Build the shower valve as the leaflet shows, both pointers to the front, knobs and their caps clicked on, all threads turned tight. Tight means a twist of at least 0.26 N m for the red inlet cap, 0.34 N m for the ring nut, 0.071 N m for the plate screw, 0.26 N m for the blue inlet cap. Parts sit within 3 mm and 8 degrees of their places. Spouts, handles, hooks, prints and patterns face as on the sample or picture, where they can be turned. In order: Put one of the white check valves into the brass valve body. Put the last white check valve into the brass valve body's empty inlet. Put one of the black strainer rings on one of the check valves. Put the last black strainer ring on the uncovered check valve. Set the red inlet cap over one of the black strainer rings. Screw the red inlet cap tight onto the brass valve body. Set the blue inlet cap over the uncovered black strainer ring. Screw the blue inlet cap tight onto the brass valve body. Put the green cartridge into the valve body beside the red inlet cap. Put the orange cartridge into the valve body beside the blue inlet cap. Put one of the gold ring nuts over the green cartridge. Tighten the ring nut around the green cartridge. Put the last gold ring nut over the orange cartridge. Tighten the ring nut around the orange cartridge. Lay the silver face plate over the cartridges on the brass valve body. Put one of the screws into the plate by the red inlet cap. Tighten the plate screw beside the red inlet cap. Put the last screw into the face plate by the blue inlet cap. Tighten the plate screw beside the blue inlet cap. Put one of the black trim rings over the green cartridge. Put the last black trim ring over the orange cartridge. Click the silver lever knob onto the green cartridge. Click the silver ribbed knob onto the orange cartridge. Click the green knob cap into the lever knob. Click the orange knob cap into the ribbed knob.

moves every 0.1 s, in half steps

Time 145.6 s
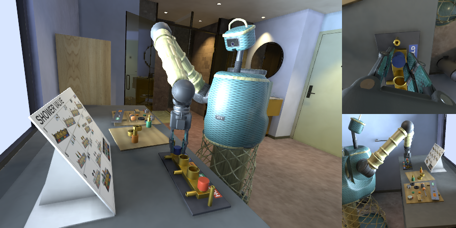C514 R511571408501600499600499508035e481449506

R500500500500392500500e441554511
R502498499500394500500
R502500499500398500500e454548507
R502500499500420500500
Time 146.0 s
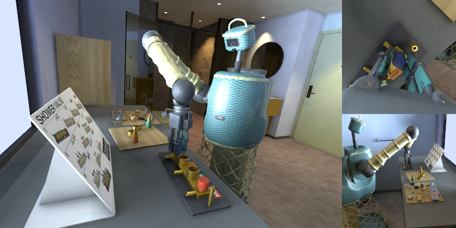C514 R511571408501600499566500575035e469460507

R500500500500454500487
R500500500500518500500e506494499
R500500500500578500500
R500500500500604500500e543454493
